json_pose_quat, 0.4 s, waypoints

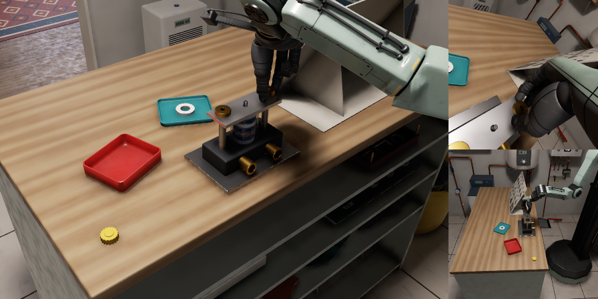R 603 -25 147, 1 1 -100, 26 -96 0, 24, tips 19 34 148, 31 77 150, 8 77 150, -13 48 79. Camera 208 685 628, 45 -64 -62, -81 -58 2
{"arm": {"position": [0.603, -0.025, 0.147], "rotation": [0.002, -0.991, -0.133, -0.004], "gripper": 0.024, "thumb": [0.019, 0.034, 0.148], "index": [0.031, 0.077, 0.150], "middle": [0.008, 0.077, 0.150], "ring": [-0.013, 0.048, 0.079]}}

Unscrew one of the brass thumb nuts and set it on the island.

{"arm": {"position": [0.602, -0.025, 0.149], "rotation": [0.000, -0.998, -0.059, 0.002], "gripper": 0.007, "thumb": [0.020, 0.047, 0.146], "index": [0.030, 0.069, 0.148], "middle": [0.007, 0.071, 0.147], "ring": [-0.013, 0.049, 0.076]}}
